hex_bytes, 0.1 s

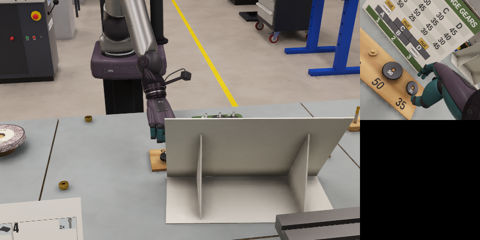R -35 633 1053, 0 100 0, 32 0 -95, 56, tips 15 11 124, 23 83 125, 6 82 125, -10 41 66, -21 39 59. Base. Camera 699, 0 47 88, 100 0 0

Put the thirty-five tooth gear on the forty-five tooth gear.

7F87FF85D80080080067B800800800800800800800800800800800800800800800800800800
